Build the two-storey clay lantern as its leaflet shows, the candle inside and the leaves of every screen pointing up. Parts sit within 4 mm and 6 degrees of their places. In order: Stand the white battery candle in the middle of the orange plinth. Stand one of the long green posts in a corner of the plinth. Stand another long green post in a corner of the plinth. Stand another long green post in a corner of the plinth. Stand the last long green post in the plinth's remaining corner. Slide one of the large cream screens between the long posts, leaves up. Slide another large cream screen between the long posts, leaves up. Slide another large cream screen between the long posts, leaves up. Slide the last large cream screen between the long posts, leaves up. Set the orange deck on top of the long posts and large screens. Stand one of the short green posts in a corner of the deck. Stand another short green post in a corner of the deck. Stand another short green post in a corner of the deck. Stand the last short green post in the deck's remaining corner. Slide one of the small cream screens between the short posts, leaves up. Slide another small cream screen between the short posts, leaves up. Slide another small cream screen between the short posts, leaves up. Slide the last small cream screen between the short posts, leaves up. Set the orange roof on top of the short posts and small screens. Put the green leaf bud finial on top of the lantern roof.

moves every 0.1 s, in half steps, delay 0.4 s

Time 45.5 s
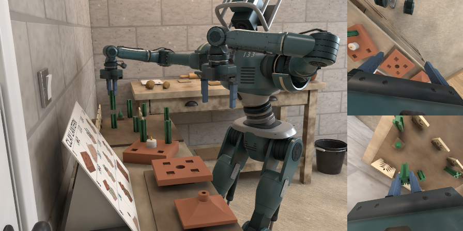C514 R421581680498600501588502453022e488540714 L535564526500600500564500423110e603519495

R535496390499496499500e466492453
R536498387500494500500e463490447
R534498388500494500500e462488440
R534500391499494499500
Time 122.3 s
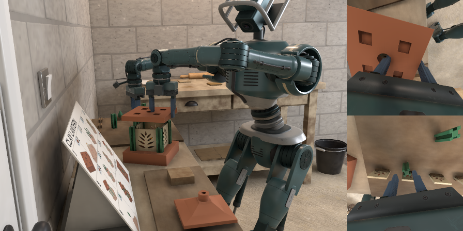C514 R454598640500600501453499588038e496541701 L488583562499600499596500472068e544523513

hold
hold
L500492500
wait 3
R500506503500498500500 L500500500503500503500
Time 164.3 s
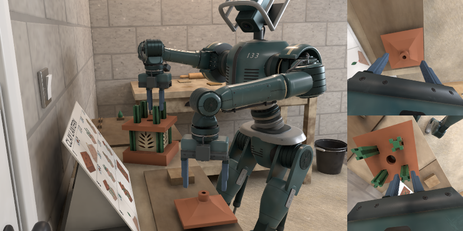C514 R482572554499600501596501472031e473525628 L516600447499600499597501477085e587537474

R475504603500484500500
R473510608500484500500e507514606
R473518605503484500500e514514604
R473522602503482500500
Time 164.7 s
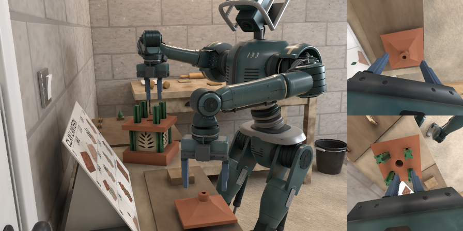C514 R479565564499600501598501479031e472522638 L516600447499600499597501477085e587537474

R476532599500482500500
R476542596500484500500
R477554589500484500500
R479566580501482501500
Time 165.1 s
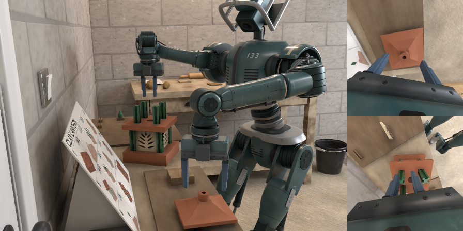C514 R474567586499600500600501490031e473526660 L516600447499600499597501477085e587537474

R484580566501482501500
R487590550501484501500
R493582532500486500500
R495568517500490500500
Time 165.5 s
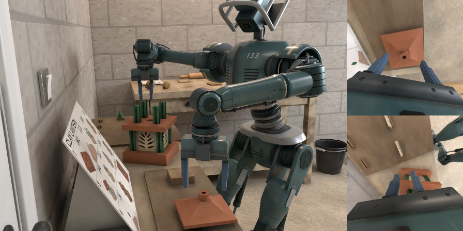C514 R469576607499600500600501503031e480533680 L516600447499600499597501477085e587537474

R497546506500494500500
R499528501
R500516500
R500510500500500500500
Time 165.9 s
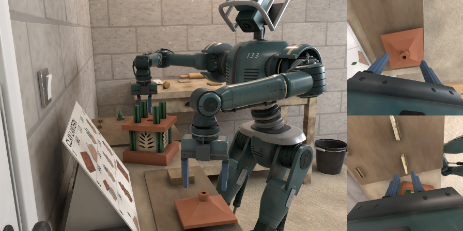C514 R466593618499600501599501515031e486539690 L516600447499600499597501477085e587537474

hold
R500502500
hold
hold
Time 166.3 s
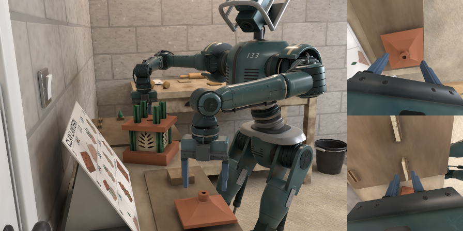C514 R466600619499600501598501518031e486541691 L516600447499600499597501477085e587537474

hold
R500506500500502500500
R500516500500504500500
R500528500
R500536500500502500500e496500496
R500532500
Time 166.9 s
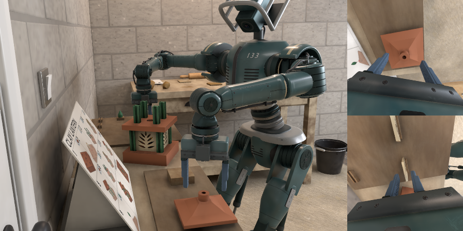C514 R466601619499600501598501518031e486541691 L516600447499600499597501477085e587537474

R499524499
R500516500
R500508500
hold
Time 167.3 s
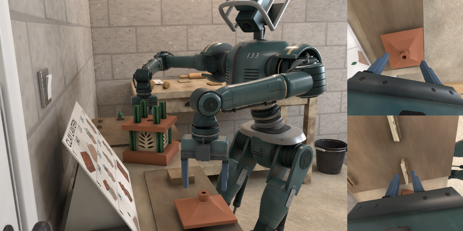C514 R466607619499600501599500516031e486541690 L516600447499600499597501477085e587537474

hold
R500500500500500500476
hold
hold
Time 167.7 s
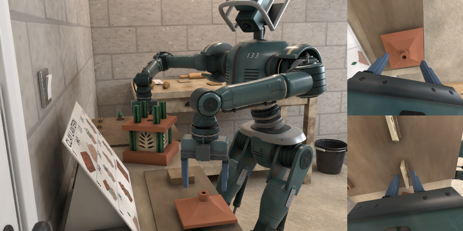C514 R466610619499600501599501516031e485542690 L516600447499600499597501477085e587537474

hold
hold
R500500500500500500497
hold
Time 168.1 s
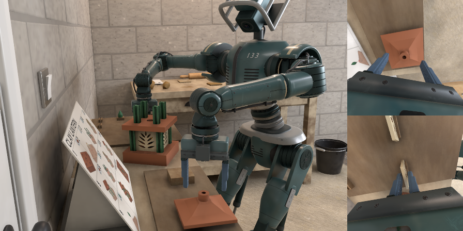C514 R466610619499600501599501516012e485542690 L516600447499600499597501477085e587537474

hold
R500498500500500500506
R500484500
R500464500
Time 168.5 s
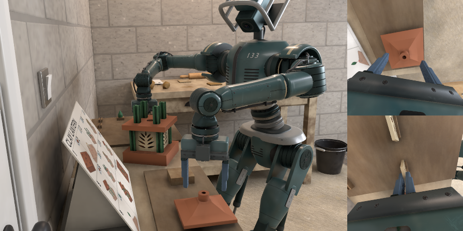C514 R466610619499600501599501516005e485542690 L516600447499600499597501477085e587537474

R499436499500506500500
R500412497500510500500
R501396490500514500500
R502388483500516500500
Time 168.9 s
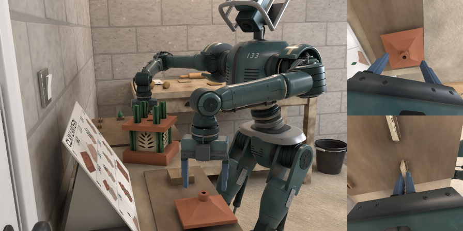C514 R466608619499600501599501516005e486542690 L516600447499600499597501477085e587537474

R500390473501516499500
R499392465501516499500e475460459
R500400452501518499500
R501404439500518500500
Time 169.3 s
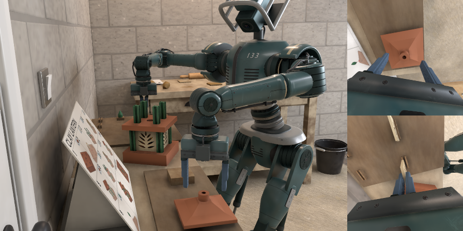C514 R466589617499600500600501508005e486538690 L516600447499600499597501477085e587537474

R502416426500516500500
R501430415500516500500
R502446402500516500500e478454405
R503460395499516501500e488446403
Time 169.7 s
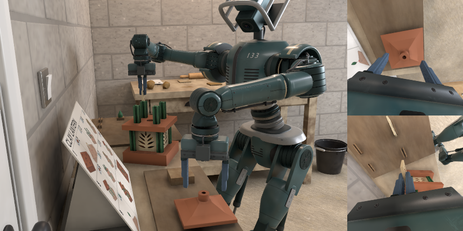C514 R466567609499600501600501495005e481531682 L516600447499600499597501477085e587537474

R501474394499516501500e495452404
R501488397499516501500e498470407
R502506416499514501500e499488424
R501520442497510500500
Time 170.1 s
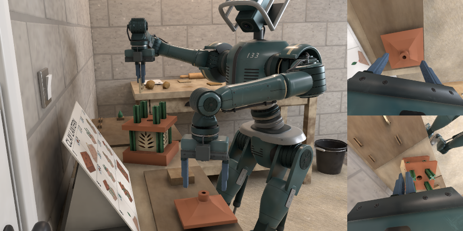C514 R466553590500600501599501484005e475522663 L516600447499600499597501477085e587537474

R498526472
R498528487500502500500
R500524497
R501518499500500500500
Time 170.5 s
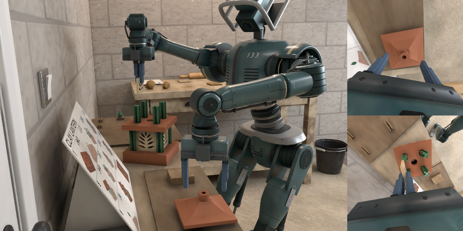C514 R466551571499600501596502473005e474515644 L516600447499600499597501477085e587537474

R500512500
R499508501
hold
R500502500
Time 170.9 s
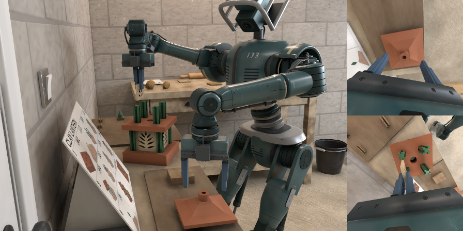C514 R466557568499600501596501472005e473517640 L516600447499600499597501477085e587537474

hold
hold
R501504501500498500500
R500510503
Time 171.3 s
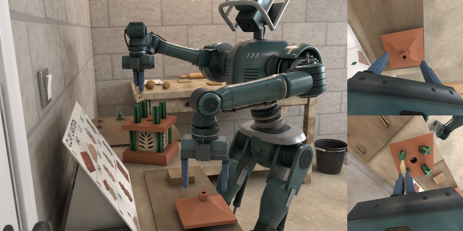C514 R466558568499600501596501471005e473518641 L516600447499600499597501477085e587537474

R499514501500498500500
R499514501
R500516500
R500522500
R500534500
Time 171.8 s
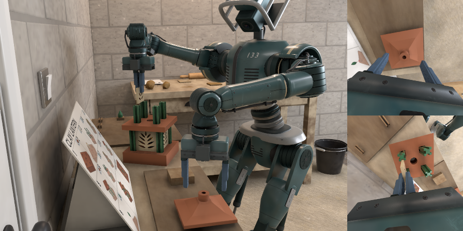C514 R466560568499600501596501472005e473518641 L516600447499600499597501477085e587537474

R500544500
R500550500e496518504
R500548500e497514506
R500538500
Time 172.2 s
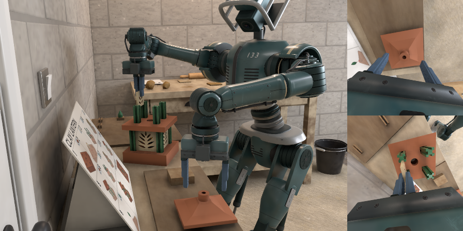C514 R466564568499600501596501473005e472520642 L516600447499600499597501477085e587537474

R499526501
R499514501
R500508500
hold
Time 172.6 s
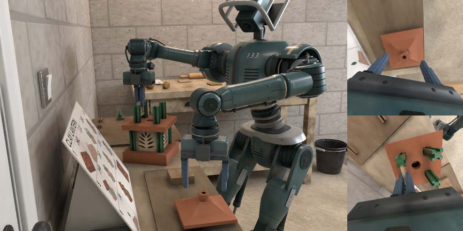C514 R466574568499600501596501473005e472524642 L516600447499600499597501477085e587537474

hold
R500502500500500500525
hold
hold
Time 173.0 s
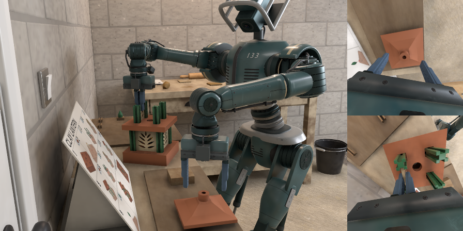C514 R466577568499600501596501473005e471526643 L516600447499600499597501477085e587537474

hold
hold
hold
R500496500
R500484500
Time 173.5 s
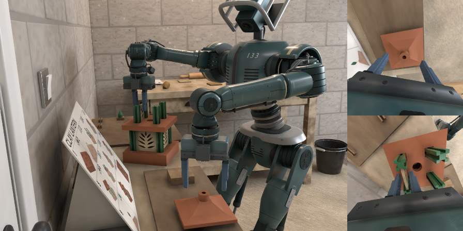C514 R466577568499600501596501473027e471526643 L516600447499600499597501477085e587537474

R500468500
R500456506500498500500
R500452518500496500500
R497466543500492500500
R495482568500490500500
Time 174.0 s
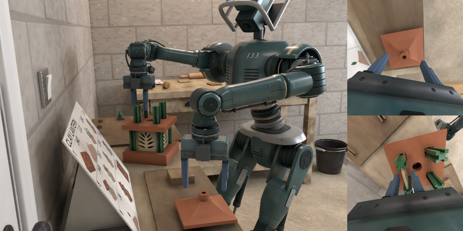C514 R466576568499600501596501473030e471525643 L516600447499600499597501477085e587537474

R494496591501488499500e509504586
R493500604500488500500e517506598
R492500611500486500500
R494500612500486500500
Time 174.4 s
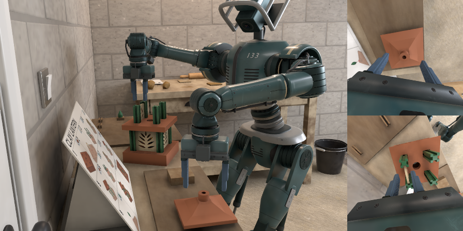C514 R466567573499600500597501476030e472522647 L516600447499600499597501477085e587537474

R492500611501486499500
R493502609503486500500
R492508611501486501500
R492516608501486501500
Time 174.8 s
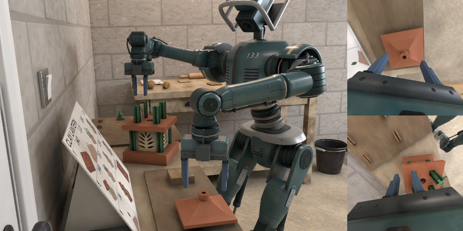C514 R465566593499600500599501485030e475524667 L516600447499600499597501477085e587537474

R493530604501488499500
R493544598501488499500
R494562588501486499500
R494578573501486501500
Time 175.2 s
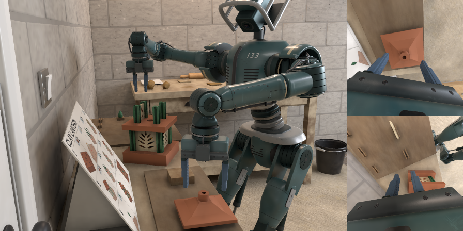C514 R463567617499600500600501495030e484530687 L516600447499600499597501477085e587537474

R497592554501486501500
R496596537501488501500
R498582520500490500500
R500560508500492500500
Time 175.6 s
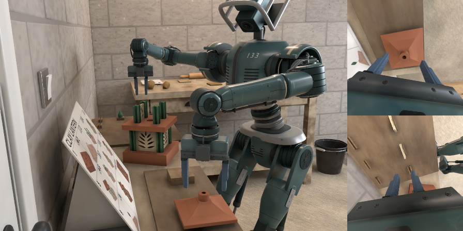C514 R462576637500600500600500505030e497538702 L516600447499600499597501477085e587537474

R500538503
R500522500
R500512500
R500508500
